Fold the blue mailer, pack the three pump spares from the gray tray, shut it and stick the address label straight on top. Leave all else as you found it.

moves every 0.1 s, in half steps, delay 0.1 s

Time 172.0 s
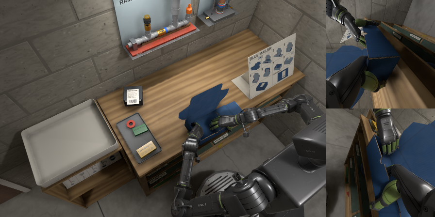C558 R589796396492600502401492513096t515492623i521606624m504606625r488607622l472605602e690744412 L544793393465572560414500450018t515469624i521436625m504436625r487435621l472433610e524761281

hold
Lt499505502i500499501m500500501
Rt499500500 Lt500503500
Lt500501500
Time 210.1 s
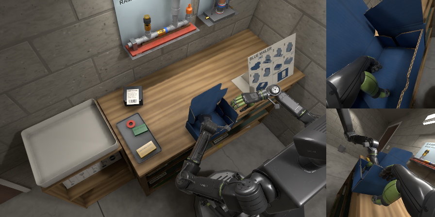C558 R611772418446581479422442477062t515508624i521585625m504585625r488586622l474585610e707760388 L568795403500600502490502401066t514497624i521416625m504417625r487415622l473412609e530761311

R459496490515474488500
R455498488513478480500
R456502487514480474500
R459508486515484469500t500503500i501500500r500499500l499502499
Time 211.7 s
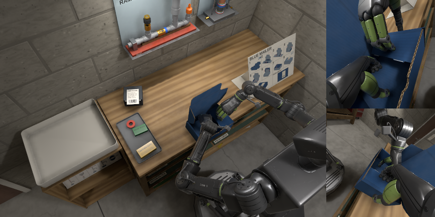C558 R595781411492600495417490445054t515512624i521582625m504580625r488581622l472583609e684755405 L568795403500600502490502401065t514497624i521416625m504417625r487415622l473412609e530761311

R505514492502502497500t501515499i500493500m500497500r500495500l500495500
R512522481503500492500t502524495i500487498m500493499
R518526476504498490500t502523494i500487498m500491499r500494500l500494500
R519526474505498492500t503526492i500486497m500491498r500496500
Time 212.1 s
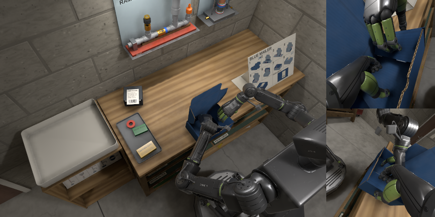C558 R597783408495600497416494446036t513525623i521574625m504577624r488576622l472578609e686755404 L568795403500600502490502401066t514497624i521416625m504417625r487415622l473412609e530761311

R515524472503500492500t505522493i500489498m500494499
R512516474502500494500t507525492i500487498m500492499r500494500l500494500
R504510479t508521494i500490499r500494500l500494500
R497508486500498500500t507514497i500495500m500496501r500494500l500494500
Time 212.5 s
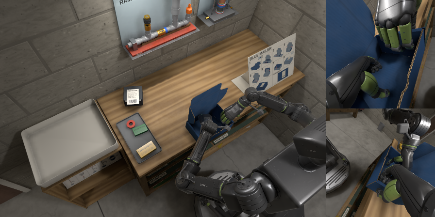C558 R602787405499600501416500446018t511533621i520565623m504567623r488571622l472573609e690756403 L568795403500600502490502401066t514497624i521416625m504417625r487415622l473412609e530761311

R493508493502498504500t508507499i500500501m500501501
R484512506512498507500t508503500i500503500m500503501
R477516521520498513500t504502500i500503500
R472520537529498518500t497502500i500499500m500499500r500501500
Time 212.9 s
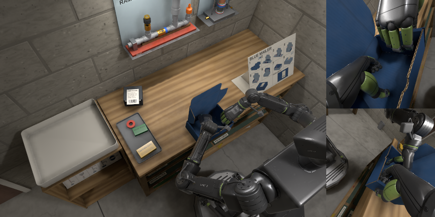C558 R600788406495600507416500446022t518530623i520566624m504567624r488566622l472569609e691756402 L568795403500600502490502401065t514497624i521416625m504417625r487415622l473412609e530761311

R469520545532500520500t493500499i500499500m500500499r500503500l500503500
R473516542534500521500r500504500l500504500
R478516536534500521500r500502500l500503500 Lt501489500i500503500
R481514530533500519500t498502499i500498499
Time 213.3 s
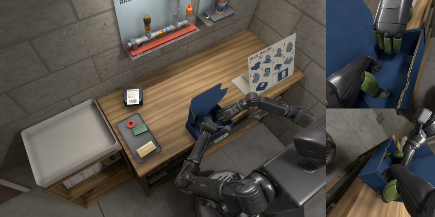C558 R595791414480593530416500446025t513528623i521568625m504567623r488569622l473571609e693758399 L568795403500600502490502401065t514497624i521416625m504417625r487415622l473412609e530761311

R484514525531500518500t503497502i500502501m500504502r500497500l500497500
R490510520524500515500t504506500i500497500m500501502r500496500l500496500
R496506514515498510500t504517496i500491498m500498500 Lt501491500i500503500
R498504511t504529489i500483495m500493498 Lt501492501i500502501m500499501
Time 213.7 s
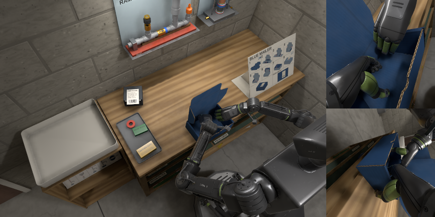C558 R592793419470582548416500446026t515529624i521571625m504569625r488567622l473569609e696760395 L568795403500600502490502401066t514497624i521415625m504417625r487414622l473412609e530761311

R499502509502500501500t503527489i499481495m500493498 Lt501493501
Rt502526489i499480495m500493498r500498500l500498500 Lt501494501
R498500506m501492498 Lt501493501i500501500
R498500506t502526489i499480494m501492498r500497500l500497500 Lt501490501i500503500m500499500
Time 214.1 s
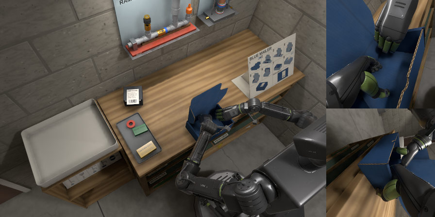C558 R592793420468581549416500445018t516534622i521567625m504565624r488565622l473567609e698760394 L568795403501600502490502401065t514497624i521416626m504417625r487415622l473412609e530761311

R498498506t502525489m501493498r500497500l500497500 Lt501488501i500504500m500501500
hold
R496496502t502523491i500486496m500495499r500497500l500497500 Lt501487500
R494494501m500495499l500497500
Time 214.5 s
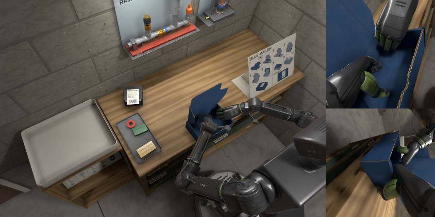C558 R594793421469581550416501446005t516540621i520559623m505560623r488562622l473564609e699760395 L568795403500600502490502401065t514497624i521416625m504417625r487415622l473412609e530761311

R494494501r500498500 Lt501486500i500505500
Rt501522490i499485495m500492498r500495498l500497500 Li500504500
Rl500497500 Lt501488500m500500501
R494496501t501523489i498484494m500492497 Lt501490500i500503500
Rt501524488m500492497l500498500 Lt501491500i500502500m500499500
Lt501492501
Lt501493500i500501500
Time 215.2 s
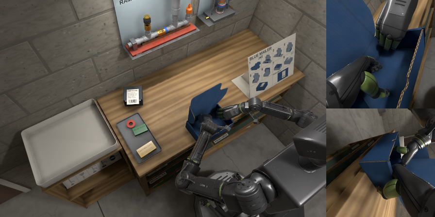C558 R594793421469581549416501445004t516540622i520559624m504559624r487559621l472559609e699759395 L568795403501600502490502401066t514497624i521415625m504417624r487414622l473412609e530761311

Rt501525488l500498499 Lt501494501
Lm500499501
hold
Lt501493501
Rt500521490i500487495m500494497l501499500 Lt501491501i500502501
R496498502502502501500t499516494i500490497m500495498r501498499 Li500503501m500500501
R496500502505500503500t498512496i501492498m500496499 Lt501490500i500503500
R496504502507500507500t498509497i500494498m500497499r500499500 Lt501489500i500503500
R498508503509500508500t498507497i500495498m500498499r499500500 Lt501488500i500504500
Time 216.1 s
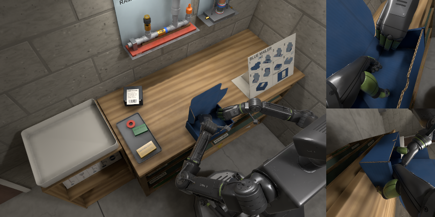C558 R594793421468580551416501445005t515539623i521559625m504559624r488559621l473558609e699760394 L568795403501600502490502401065t514497624i521416625m504417625r487415622l473412609e530761311

R498514503509500508500t497506498i500496499 Lt501489500
R498518503512500507500t497505498i500497499r500499500l501500500 Lt501491500i500503500
R498522503512498507500t498505499m500499500 Lt501492500i500502500
R501526503512498507500t498505499i500498500 Lt501494500m500499500
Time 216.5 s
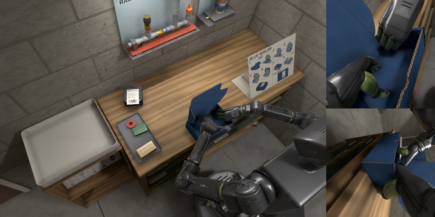C558 R593793421463574556416499446006t515538623i521558625m504559624r487559621l473558609e702761392 L568795403500600502490502401066t514496624i521415625m504416625r487414622l473412609e530761311

R502530501511498505500t501507498i500498499l499500500 Lt501495501
R502532501510498504500t501507498 Li500501501
Lt501496501
Rt500506498m500501500 Li500501500m500499501
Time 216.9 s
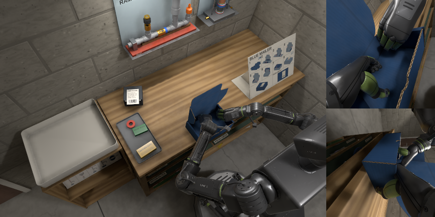C558 R593793421461571559416498446007t516537624i521558624m504558625r487558621l473558609e702761390 L568795402500600502490502401066t514496624i521415625m504416624r488415622l473412609e530761312

Lt501492501i500503500m500501501
Lt501488501i500505500
Lt501487500m500502500
Lt501488500
R504530500t501509497i499497500m500499500r500499500 Lt501487500
R503524499506498502500t502517494i499493498m500497499r500498499l500499500
R504512498504498498500t501515495i499494498 Lt501489500i500504500m500501500
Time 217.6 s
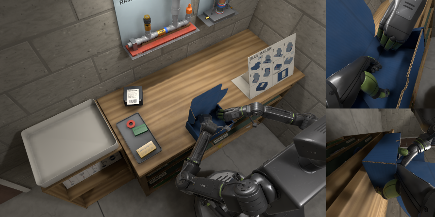C558 R593793421461571558416499446006t516537624i521557625m504559624r487558621l473558609e702761391 L568795403501600502490502401066t514496624i521415625m504416625r488415622l473412609e530761311

R503490495499498497500t500504499i500499499m500500499r501500500l500499500 Lt501491501i500503500
R503464492494498494500t500498500i501501499m500502500r500501500l500501500 Lt501492501
R504430486486498491500t500496500i501502499m500503500r500503500l500503500 Lm500500501
R508414484478500486500t500499500i501500500m500501501r500501500l500501500 Lt501493501
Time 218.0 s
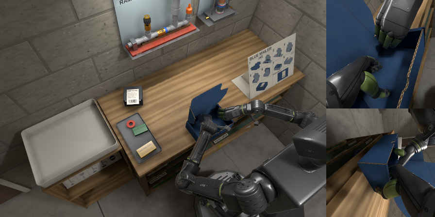C558 R594788420464576555416501445009t516536624i521559624m504560624r488559621l473558609e702760393 L568795403500600502490502401066t514497624i521415625m504416624r488415622l473412609e530761311

R510416488473502487500t500498500i500502500m500502500r500503500l500503500 Lt501492501
R513426494467502493500t500491500i500508501m500507500r500509500l500508500 Lt501491500
R514448504466502502500t500481500i500519501m500513500r500516500l499517501e504482517 Lt501490500i500503500m500501500
R515466514465504511500t500492501i500507501m500506501r500507500l500509500 Lt501489500
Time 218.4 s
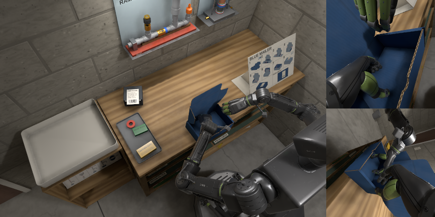C558 R597771416470588538416494446019t515530624i521564624m504565624r487565621l473564609e699753401 L568795403500600502490502401066t514497624i521415625m504416625r488415622l473412609e530761311

R514476519463504514500t500487501i500512501m500513501r500512500l500513500 Lt501490501
R515478521464504515500t500495500i499504500m500506500r500505500l500507499 Lt501491501m500501501
R513480520464506515500t500491500i499509500m500510500r500509500l500510499 Lt501492501i500502501m500500501
R514482519464506515500t500497500i500502500m500502500r500502500l500503499 Lt501493501
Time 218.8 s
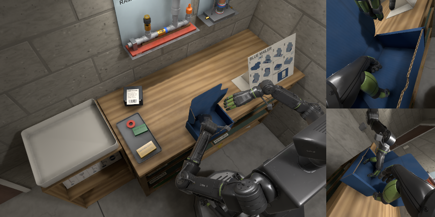C558 R601764419460591512417469455047t515516624i521578625m504578625r487578621l472580609e704751400 L568795403500600502490502401066t514496624i521415625m504416625r488415622l473412609e530761311

R514482519465506514500t500495500i500504500m500505500r500505500l500505500 Lt501492501
R514482519465506514500t500496500i500504500m500504500r500504500 Lt501490500i500503500
R513482517466504516500 Lt501488500i500504500m500501500
R513484517466504516500t500497500i500503500m500503500r500503500l500502500 Lt501487500i500505500
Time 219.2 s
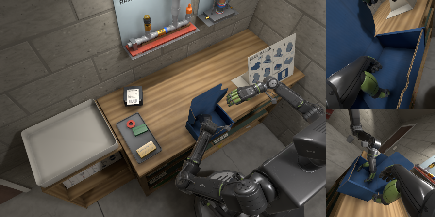C558 R604760421451587493419451467056t515511625i521582626m504583625r487583621l472585609e706752399 L568795403501600502490502401066t514497624i521416625m504416625r488415622l473412609e530761311

R513482517464506515500l500502500 Li500504500
R513482517464506515500t500498500i500502500m500502500r500502500 Lt501489500
R513484517465504514500l500502500 Lt501491501i500503500
R513484517465504514500t500498500i500502500m500502500r500502500l500502500 Lt501492501m500500501
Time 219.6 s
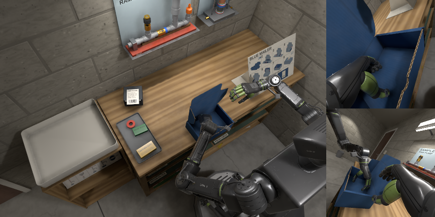C558 R608755424440575474425435485061t515509625i521585626m504585625r487585621l472587609e706755396 L568795403501600502490502401066t514496624i521415625m504416625r488415622l473412609e530761311

R513482517464506515500 Lt501493501i500502501
R513484517464506515500t500497500i500503500m500502500r500503500l500501500
R508484517465504514500i500502500m500502500r500502500l500501500 Lt501492500i500502500
R499482521468502513500t500495500i500504500m500504500r500504500l500503499 Lt501489501i500503500m500501500
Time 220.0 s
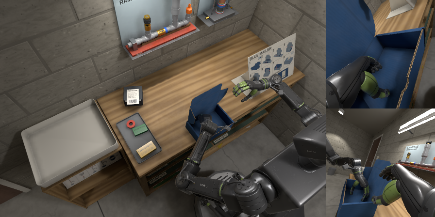C558 R611751427431559458433426506066t515507625i521587626m504587625r487588621l472590609e705758393 L568795403501600502490502401066t514497624i521416626m504416625r488415622l473412609e530761311

R475480529471500512500l500503499 Lt502487501i500504500
R448476538472496511500t500494500i500506500m500506500r500506500l500506498 Lt501488501
R423474544477492507500i500505500m500505500 Lt501489500i500503500
R408472544480492506500t500495500i500505500m500505500r500505500l500504498 Lt502488500i500504500
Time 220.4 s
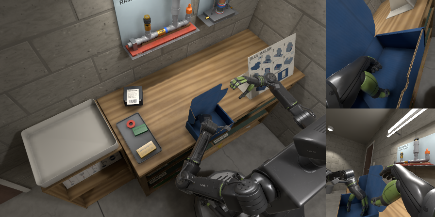C558 R605745433427542445440423522076t515501625i521592626m504592625r487593621l472594608e697760396 L568795403500600502490502401066t514496624i521416625m504416625r488415622l473412609e530761311

R408476529485494505500 Lt502487500
R412484508492494505500t500499500i500501500m500501500r500501500l500502499 Lt501488500
R419492482502498504500e449498506 Lt501490500i500503500
R425498465508500505500t500499500i500501500r500498500l499501500e465506495
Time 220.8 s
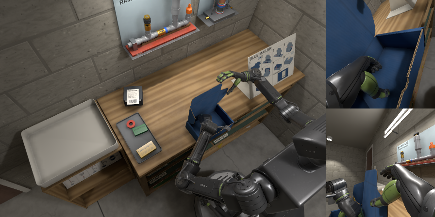C558 R586740436429533438442423525083t515498625i521596626m504596625r487596621l473594607e677757404 L568795403500600502490502401066t514496624i521415625m504416625r488415622l473412609e530761311

R441500465515500507500t500508501i500496501m500497500e472510492 Lt501492500i500502500m500500501
R459500474521500508500t500504500i500496500m500496500r500496500l499499500 Lt501493501
R481498485527500513500
R494500494533500516500t500500499m500497500r500497500l500498501 Lt501494501
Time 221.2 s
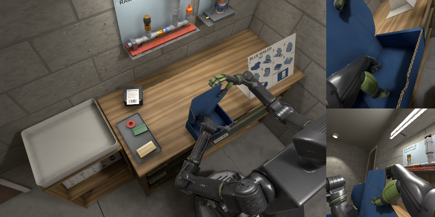C558 R575740429427537442446417514075t515503625i521592626m504593625r487593621l472593608e670759403 L568795403500600502490502401066t514496624i521415625m504416625r488415622l473412609e530761311

R503502495534502517500t500499500i500502500m500499500r500498500
R505502492533504519500t500507500i500497500m500497500r500498500 Lt501492501
R506502490532504520500t500517500i500491501m500495500r500495500l500496501
R505502492531504522500t500529498i500485500m500492499 Lt501491500i500503500
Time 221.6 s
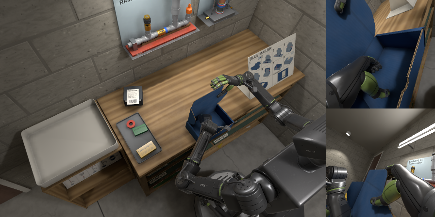C558 R576740427421540454459409493072t517504625i521592626m504590625r487590621l472592608e669761401 L568795403500600502490502401066t514497624i521415625m504416625r488415622l473412609e530761311

R505502492531504522500t499527497i500486500
R505506492532504520500t498523496i500485499m500490499r500494500l500495500 Lt501490500
R506508494532504520500t496511497i500487498m500489499r500487500l500487500 Lt501491501
R506512494531502522500t496503499i501491499m500491500 Lt501492501i500502501
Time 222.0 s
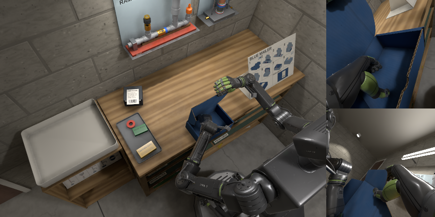C558 R578739425413536466472408473034t521530623i520579625m504580624r487584621l472586609e669764397 L568795403500600502490502401066t514496624i521415625m504416625r488415622l473412609e530761311

R506514494533502523500t495494501i501497500m500499501r500495500l500496500 Lt501493501
R506516494534502521500t495485502i501503501m500505501r500504500l500504500e501506491 Lt501494501
R505520496532500520500t495480503i501506501m500509501r500508500l500507500 Lt501492501i500502500
R505524496532496520500t495481502i501503500m500505500r500505500l500504500 Lt501489501i500504500m500501500
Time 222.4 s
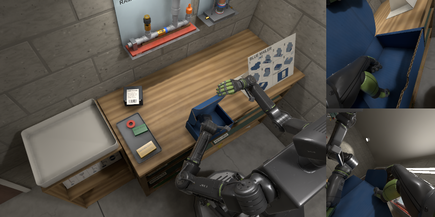C558 R579741423407529476486414451035t520528623i520578625m504577625r487578622l472580609e669766395 L568795403501600502490502401066t514496624i521415626m504416625r488415622l473412609e530761311

R504526498533496519500t493483501i502502500 Lt501487500i500505500
R503528499536496518500t492487500i502496500m500496500r500496500l500497500 Lm500502500
R502534501535496515500t490486500i502495500 Lt501486500
R501534503536498514500t493494501i502500500m500495500r500495500l500495500 Lt501487500
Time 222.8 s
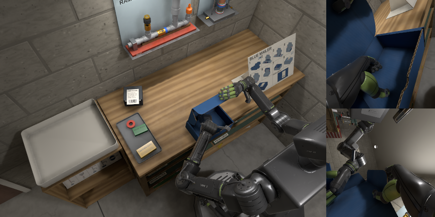C558 R581745422404520481499427431043t519522624i519581625m504579625r487580622l472582609e668767394 L568795403501600502490502401065t514496624i521415625m504416625r488415622l473412609e530761311

R498534503536502511500t496498501m500495500r500495500l500495500 Lt501488501i500504500m500501500
R498528503532506506500t499505500i501496500m500499500 Lt501490501
R496520502523506501500t501514497i501489499m500498499r500498500 Lt501491501i500503500
R495514504514504500500t502522493i501483498m500496498
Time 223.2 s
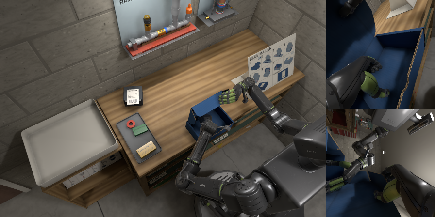C558 R581750422402517488501446416039t515525624i520582625m504575625r487574622l473576609e668767393 L568795403501600502490502401066t514496624i521416625m504416625r488415622l473412609e530761311

R495510504507502500500t502521493 Lt501490500
Rt501515495i500484497m500493499r500496500l500496500 Lt501489500i500504500
Rt498480506i501498501m500500502r500498500l500499500
R498504506499500497500m500502502r500499500 Lt501490500i500503500
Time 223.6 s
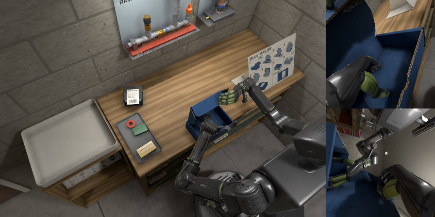C558 R581750422402516490500450413009t517546617i520571624m504569623r487572622l473574609e668767392 L568795403501600502490502401066t514496624i521415625m504416625r488415622l473412609e530761311

Rt498477506l500501500 Lt501492501m500500501
Rt500491501 Lt501493501i500502501
Lt501494501
R496502502500500500500 L496502502500500500500i500501500
